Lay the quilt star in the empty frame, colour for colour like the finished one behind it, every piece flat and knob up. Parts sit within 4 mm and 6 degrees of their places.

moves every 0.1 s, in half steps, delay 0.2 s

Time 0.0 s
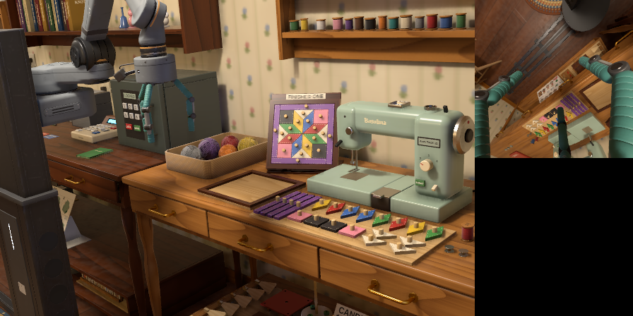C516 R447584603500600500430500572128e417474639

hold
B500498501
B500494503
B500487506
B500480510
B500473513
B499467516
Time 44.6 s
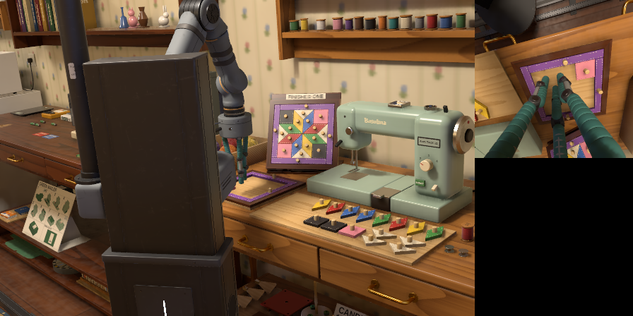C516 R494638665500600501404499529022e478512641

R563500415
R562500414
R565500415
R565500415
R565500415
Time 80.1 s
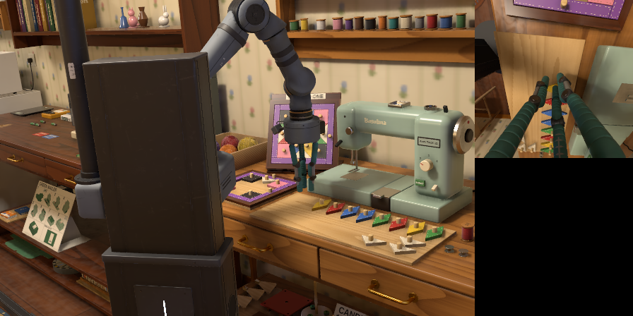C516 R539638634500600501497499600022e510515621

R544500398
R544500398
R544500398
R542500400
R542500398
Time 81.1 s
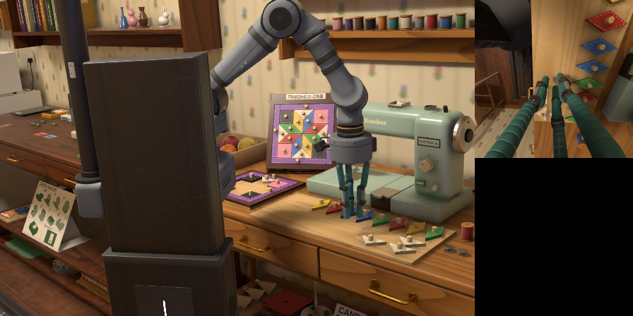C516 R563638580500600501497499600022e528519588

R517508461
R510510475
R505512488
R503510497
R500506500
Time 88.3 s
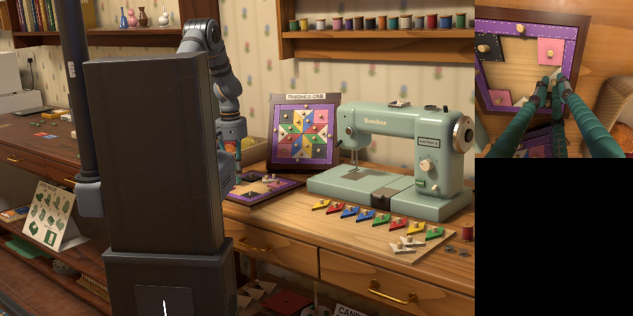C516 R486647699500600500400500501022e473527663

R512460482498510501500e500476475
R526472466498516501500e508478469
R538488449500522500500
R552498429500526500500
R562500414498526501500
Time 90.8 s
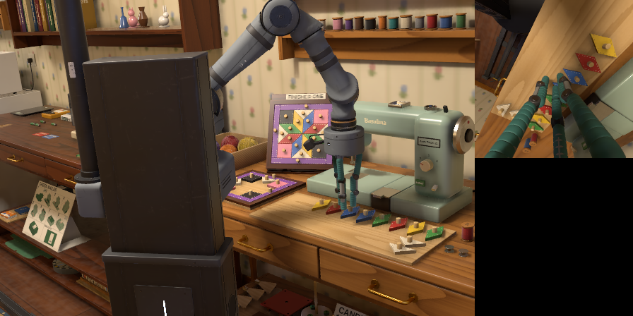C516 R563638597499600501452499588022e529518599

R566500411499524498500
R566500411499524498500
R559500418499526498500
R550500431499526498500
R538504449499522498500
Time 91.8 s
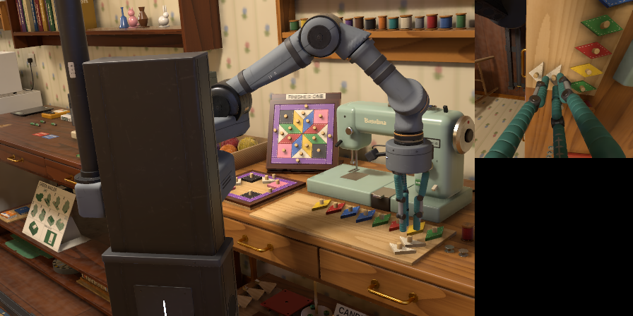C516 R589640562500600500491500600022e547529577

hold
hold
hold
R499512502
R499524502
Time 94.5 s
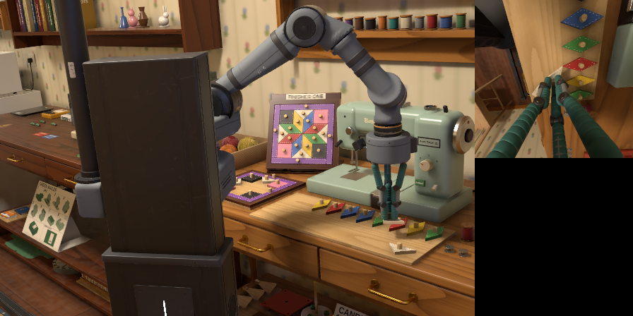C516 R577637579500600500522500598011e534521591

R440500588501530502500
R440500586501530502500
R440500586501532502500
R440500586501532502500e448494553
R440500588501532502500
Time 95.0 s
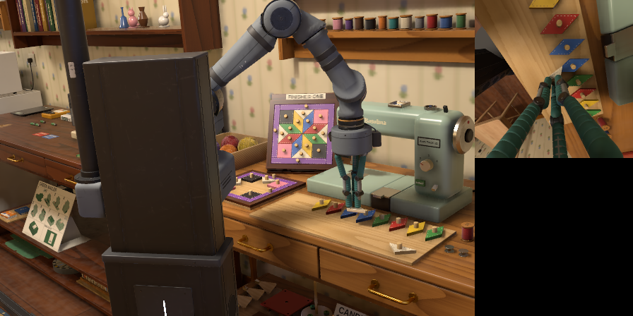C516 R561637602500600500549500587011e522517605

R438500588500532500500
R440500588500532500500
R440500586502532501500
R440500586502532501500
R442500585502532499500
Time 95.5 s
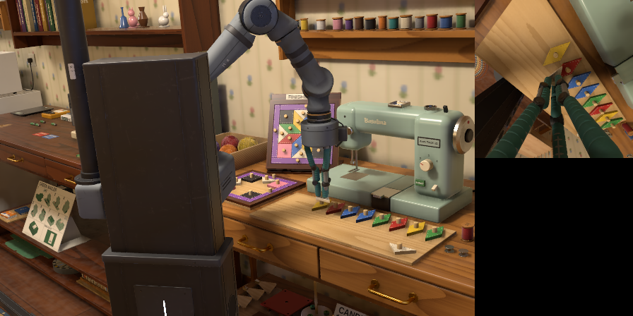C516 R544637626500600499573500569011e508516620

R440500586500530500500
R438500588501532502500
R438500588501532502500
R440500586502532499500
R441500584502532499500
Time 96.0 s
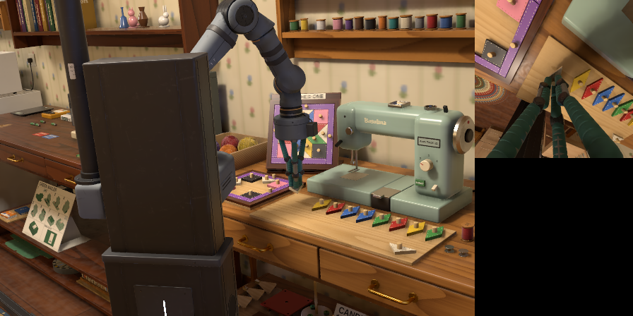C516 R527637649500600499590500544011e495516633

R448500578502532499500
R455500565502530501500
R467504548502528501500
R476510535500526500500
R485516522500518500500
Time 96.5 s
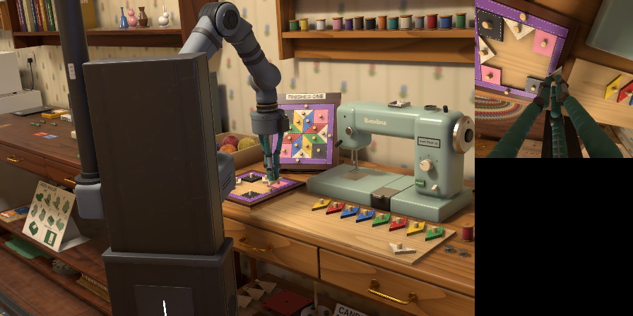C516 R513637669500600500599500517011e485519642

R492516510502508499500
R499510502
R500506500
hold
hold
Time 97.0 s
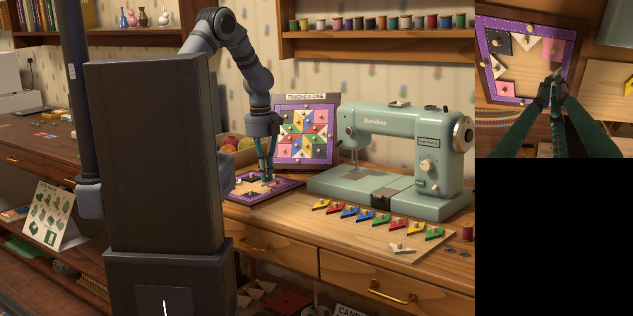C516 R510640673500600500600500506011e485521645

hold
hold
R501512498500502500500
R502526499498504501500
R500528500500504500500
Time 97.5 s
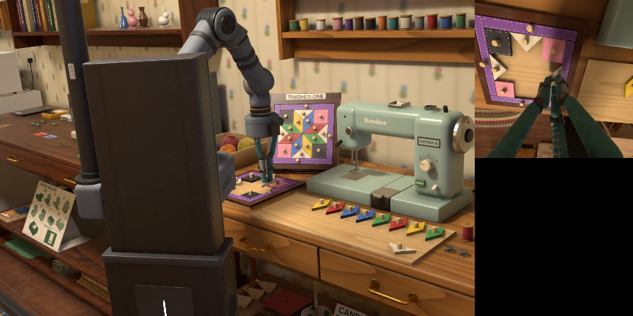C516 R510641673500600500600500505011e485522645

R500522500
R500514500
R500512500500500500511
hold
hold
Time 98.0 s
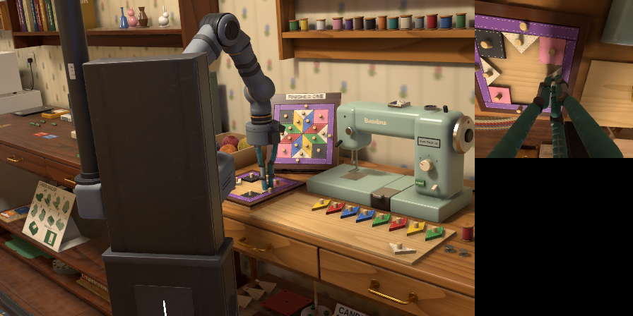C516 R510647673500600500600500503011e487526647

hold
hold
hold
R500486500
R501470498
R504460493500502500500
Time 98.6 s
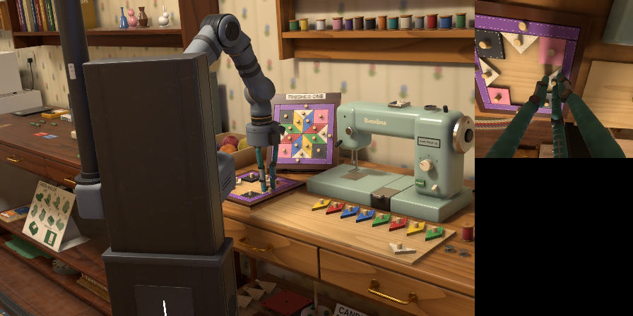C516 R510647673500600500600500503022e487525647

R510460483500504500500
R520472466500506500500
R530490449498510501500
R542498429498512501500
R550500415500510500500
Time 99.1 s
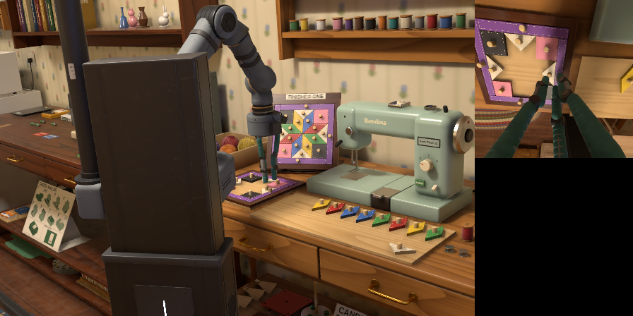C516 R514638667501600501600499500022e487519640

R554500407500510500500
R554500405498510501500
R552500408498510501500
R553500410498510501500
R554500407498512501500
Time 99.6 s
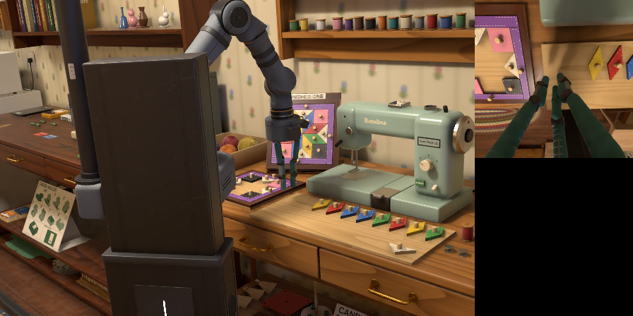C516 R528638644500600500599500490022e498516627

R554500405498512501500
R554500407499510498500e535506445
R554500407499510498500e535510445
R552500408498510501500
R552500408498510501500
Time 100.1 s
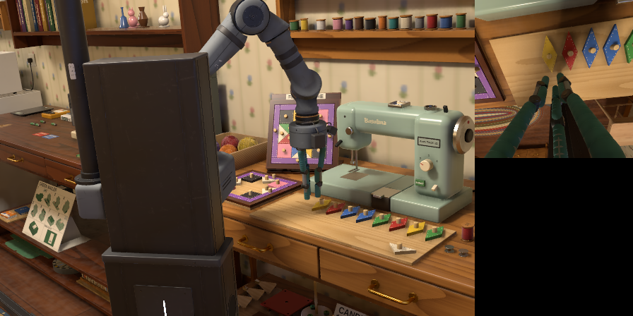C516 R543638620500600501598500480022e509517613

R554502407498510499500
R552500408499510498500
R552498408499512498500
R554500407500512500500
R554500407498510501500
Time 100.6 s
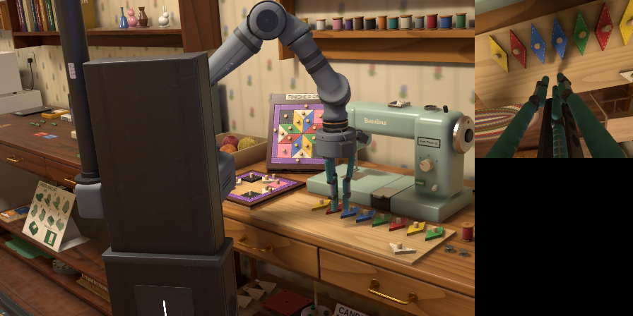C516 R557638595500600500596500470022e520519598

R554500407498510501500
R553500410499510498500
R553500410499510498500
R549500417499510498500
R540502432499510498500
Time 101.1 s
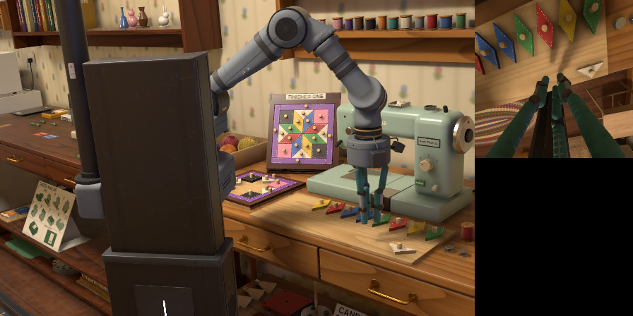C516 R572638570500600500592500461022e533525583

R530504449499510498500
R523508463499508498500
R513514478499506498500
R507514488
R503510495
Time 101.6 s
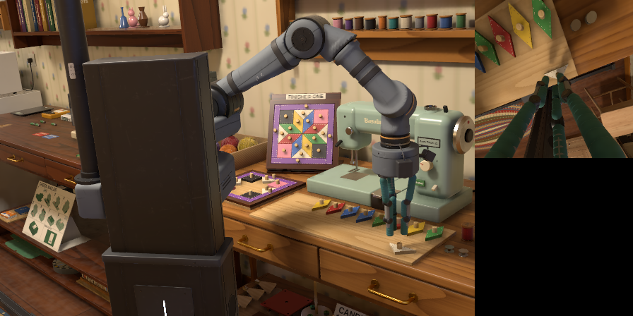C516 R581640555500600500588500453022e539530574

R500506500
hold
hold
hold
R500512500
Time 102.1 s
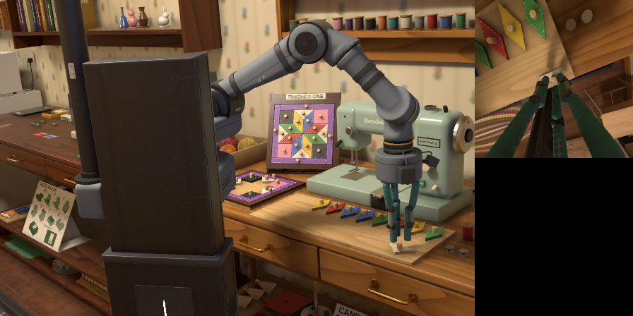C516 R581642554500600500588500453022e540531574

R500524500
R500526500
R500522500500500500486
R500514500
hold
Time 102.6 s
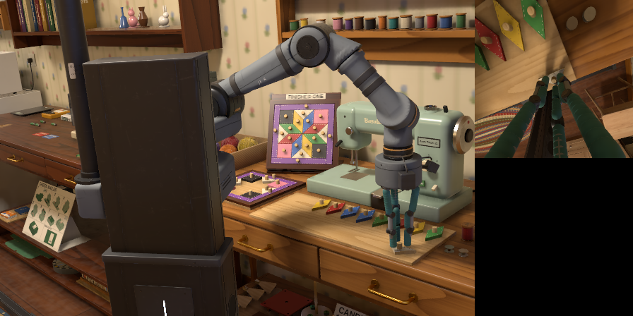C516 R581646554500600500588500453022e541534573

R500502500
hold
hold
hold
R500500500500500500490
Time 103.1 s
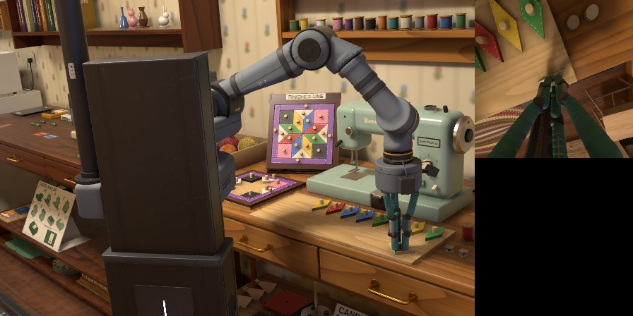C516 R581647554500600500588500453011e541534573

hold
hold
R500486500
R501470502500498500500
R495460505501484502500
R490458511501470502500
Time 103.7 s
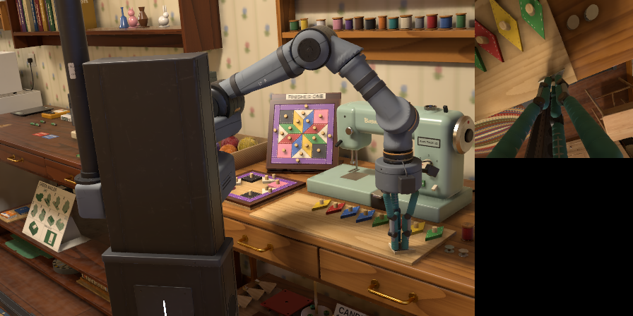C516 R582645554501600500588499453011e540532574

R483468521500464500500
R474480534500462500500
R465490546500462500500
R458496554501462502500
R455500557499462502500
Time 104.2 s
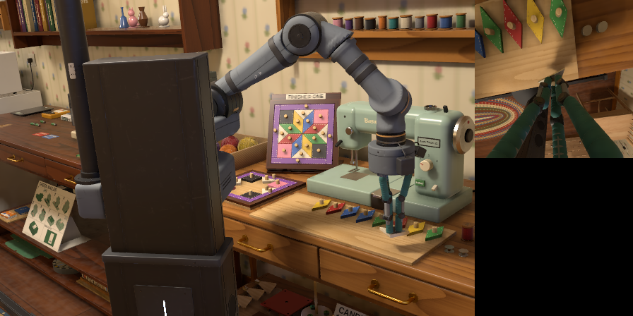C516 R577637560501600500598499480011e534524579

R455500559499462502500
R454500560501462502500
R454500560500462500500
R454500560500462500500
R453500558501462502500
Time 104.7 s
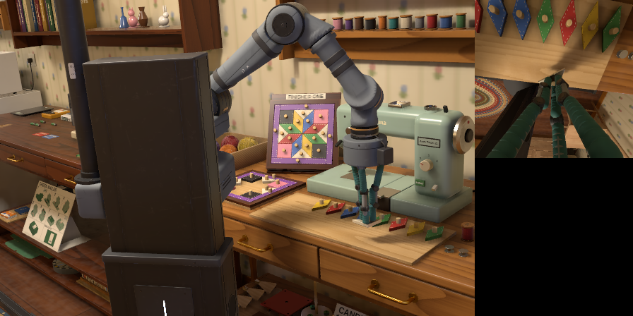C516 R564637576500600500599500516011e525519589

R453500558501462502500
R455500559501462502500
R455500559501462502500
R454500560501462502500
R453500558500462500500e459496533
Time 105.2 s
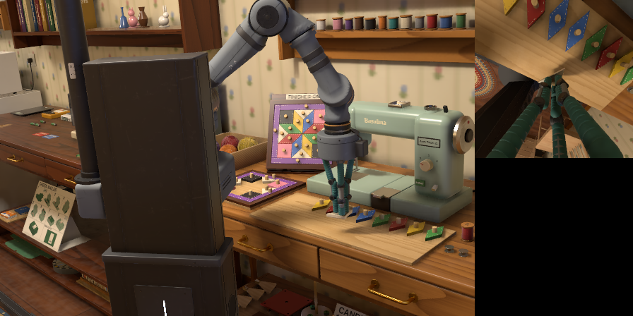C516 R552637591500600500586500550011e516515599

R454500560500462500500e460494535
R454500560501462502500
R455500559501462502500
R455502557502462501500
R454500560502462499500
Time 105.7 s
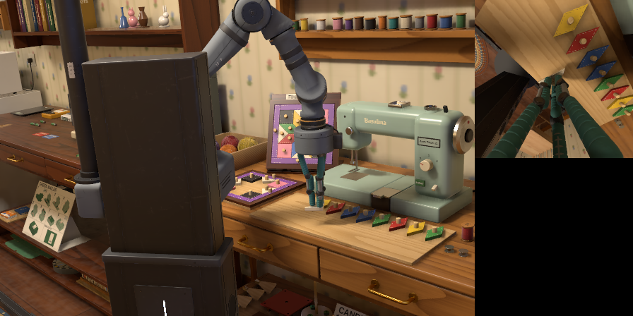C516 R539637607500600499563500578011e507513608

R454500560500462500500
R452500560501462502500
R454500560501462502500
R455500559500462500500
R455500559502462499500
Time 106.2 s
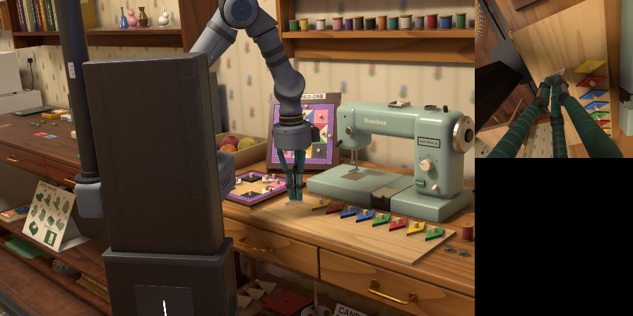C516 R526637623500600500532500595011e498511617

R453500558502462501500
R453500558501462502500
R454500560500464500500
R454500560500464500500
R455500559502462501500
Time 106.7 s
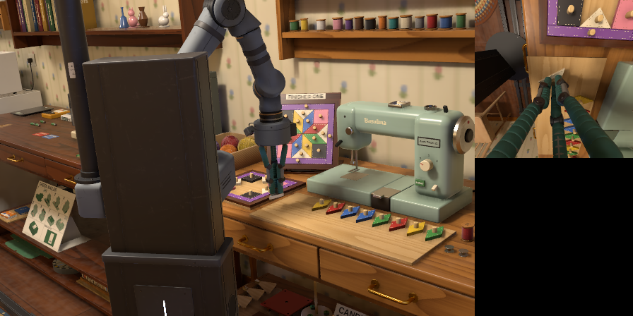C516 R514637639500600500496500600011e488511627

R455500559502462501500
R453500558500462500500
R451500558500462500500
R454500560502462499500
R455500559502462501500
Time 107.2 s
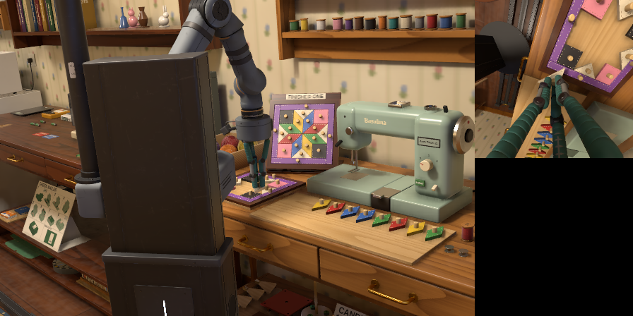C516 R501637654500600499461501592011e479512636

R457500557501462502500
R458500552501462502500
R465500546502462499500
R474504534502462499500
R481510523501464502500
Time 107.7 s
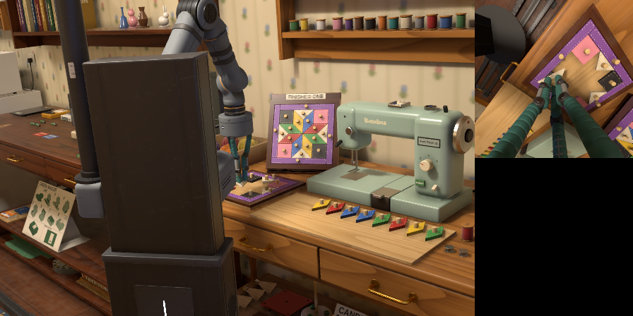C516 R489637669500600499431500573011e471513644

R491516515501470502500
R496516507502478499500
R499512502502488499500
hold
hold
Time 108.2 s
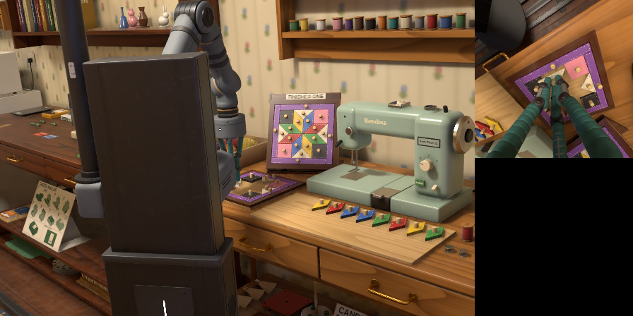C516 R485640674500600500414500551011e470516647

R500500500500500500500
hold
hold
R500506500500506500500
R500512500500512500500
R500516500500510500500
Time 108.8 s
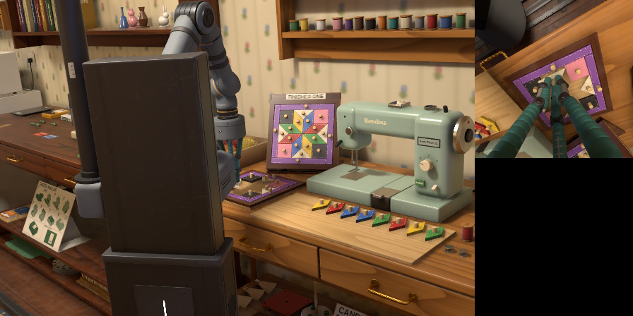C516 R485641674500600500414500551011e470516648

R500518500
R502518499
R502518499
R500516500
R500512500500500500511
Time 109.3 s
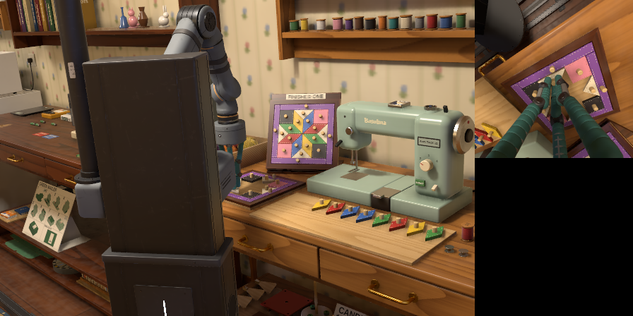C516 R485645674500600500417500555011e472520650

R500506500
R500502500
hold
hold
hold
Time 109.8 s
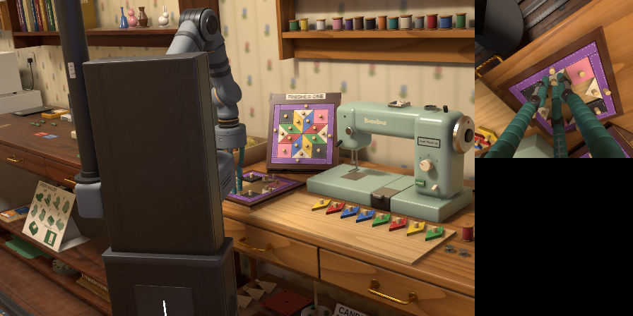C516 R485648674500600500417500555022e472521651

R500486500
R502470499
R507460494500498500500
R514458490500496500500
R530472482500492500500e509480473
R546488469500490500500e527492476
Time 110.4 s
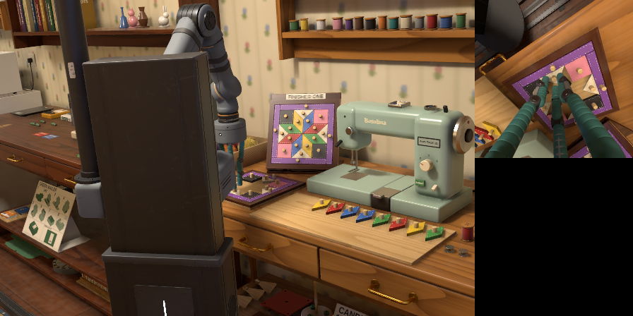C516 R486641673500600500416500554022e471515646

R564498459498490501500e541496477
R578500451498490501500e556498477
R583500445500488500500
R582500443500488500500
R583500445498490499500
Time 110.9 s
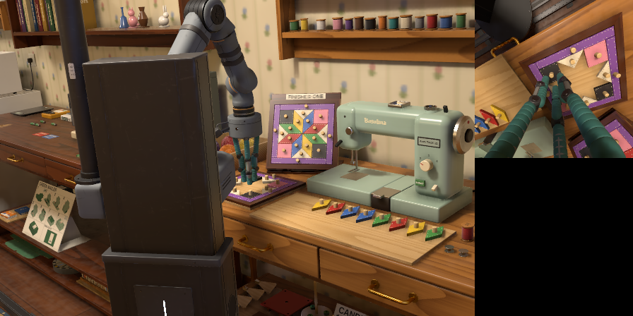C516 R502638663500600500411499546022e483514640

R581500446498490499500
R581500446499488498500
R583500445500488500500
R583500445500490500500
R581500448499490498500
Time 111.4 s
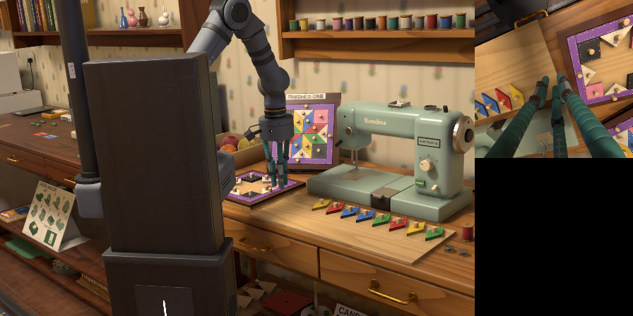C516 R524638649500600500407500536022e500514631

R571500455499490498500
R560500460498488499500
R548504469498490499500
R533510477500492500500
R520512489500494500500
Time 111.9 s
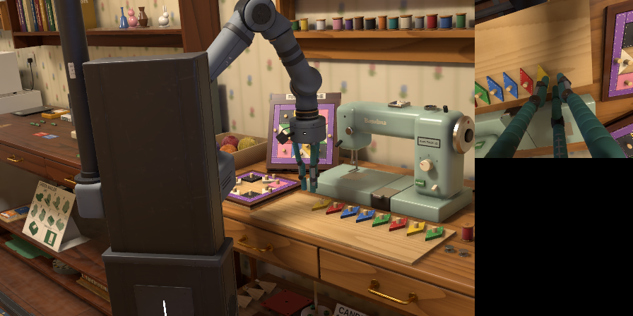C516 R544638636500600500404500527022e513516625

R509512496
R504510499
hold
hold
hold
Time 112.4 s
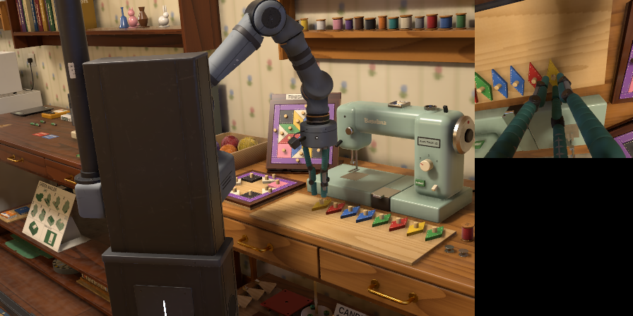C516 R548641634499600500403499523022e517518624

hold
R500514500
R499526498
R500526500
R500520500500500500486
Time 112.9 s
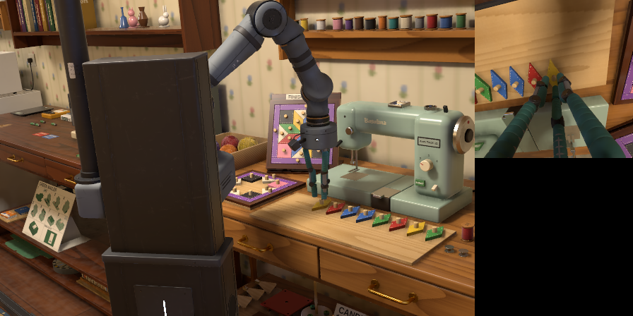C516 R548644634499600500403500523022e518520624

R500514500
hold
R500502500
hold
hold
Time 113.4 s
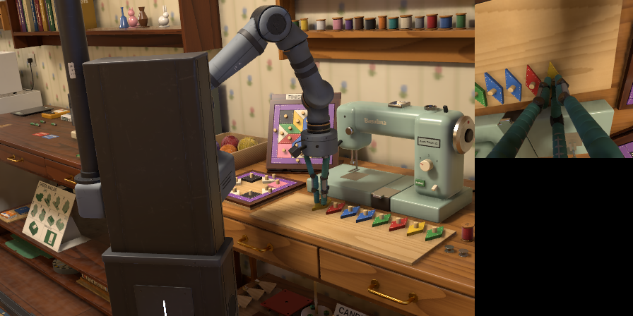C516 R548647634500600500403500523011e520522625

hold
R500502500500500500490
R500494500
R500480500
R497466503500498500500
R492456510500496500500
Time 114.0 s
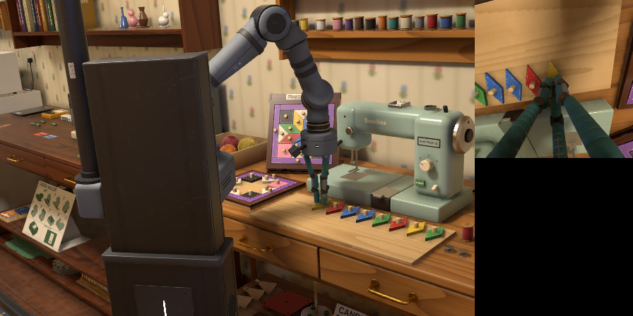C516 R548645634500600500403500523011e519521624

R485462522500494500500
R473476538500492500500
R461488556500488500500
R451496573500488500500
R445500583500488500500
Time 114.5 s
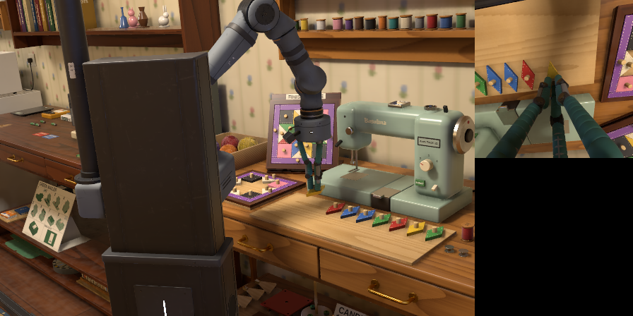C516 R542637642500600500401500517011e510515628

R442500585500488500500
R441500584501488502500
R441500584502490501500
R443500583502490501500
R444500585502488499500
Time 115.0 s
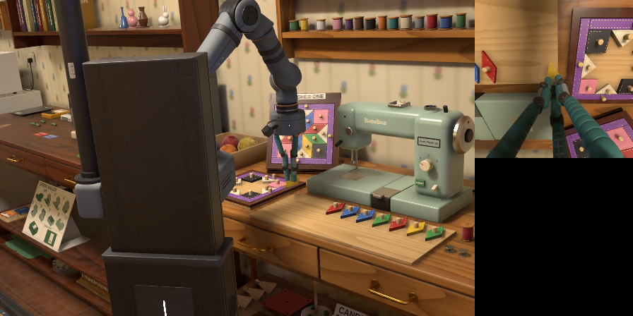C516 R526637664500600499400500506011e499517641

R441500584502488499500
R442500585502488499500
R446500578502488501500
R452500568502488501500
R463502555502490501500e474522525
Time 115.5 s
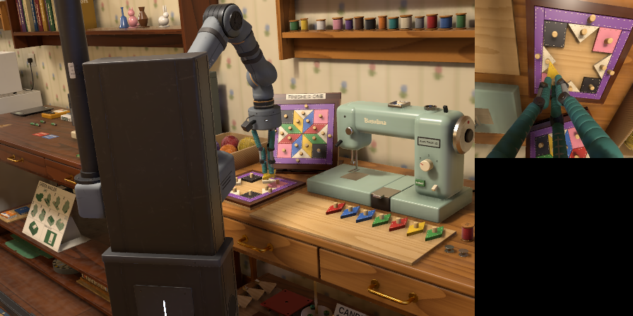C516 R510637686500600500400500495011e487520653

R472506542500490500500
R482512527500492500500
R491516515502496499500
R497516505
R499508502
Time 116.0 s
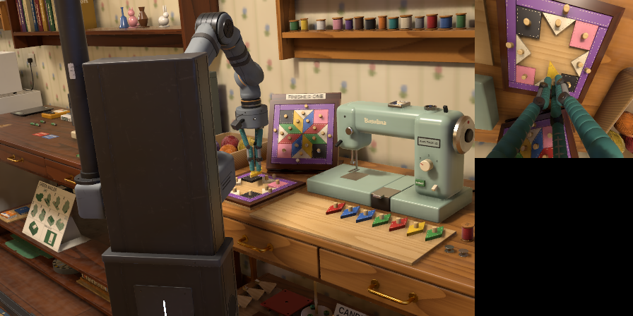C516 R503639696500600500401500488011e483525659

R500504500
hold
hold
hold
R500512500
R500522500
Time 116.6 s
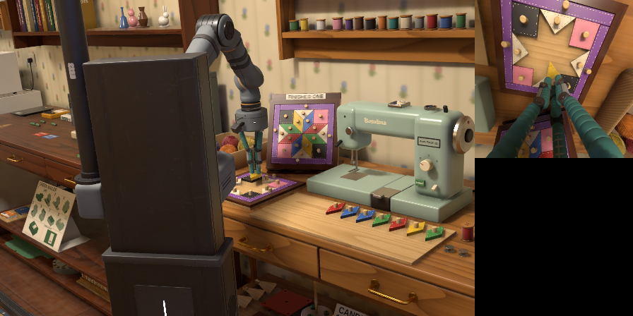C516 R503641696500600500401500488011e483526659

R500524500
R500520500
R500516500
R500512500500500500511
R500508500
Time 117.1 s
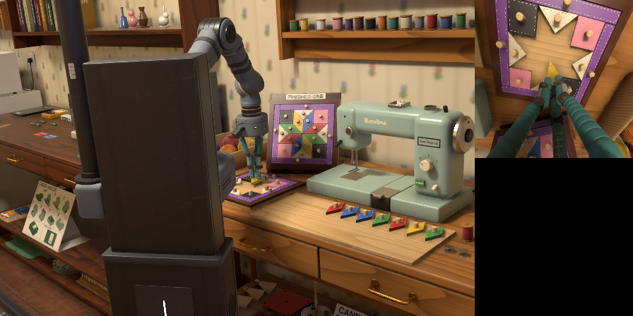C516 R503646696500600500401500488011e484529661

hold
hold
hold
hold
R500484500
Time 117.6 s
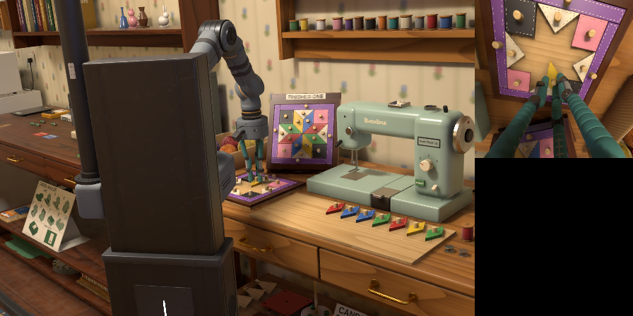C516 R503647696500600500401500488022e484530661

R502470499
R506460492500498500500
R512460482500494500500
R523472469500490500500
R534490454498488501500
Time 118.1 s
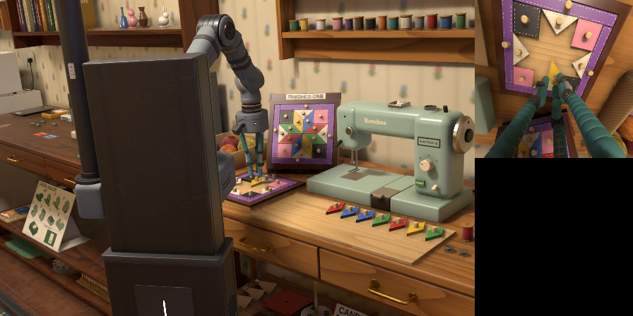C516 R504640695500600501401500485022e484524658

R547498436498486501500
R556500423500484500500
R559500418500484500500
R561500416498486501500
R561500418498486501500
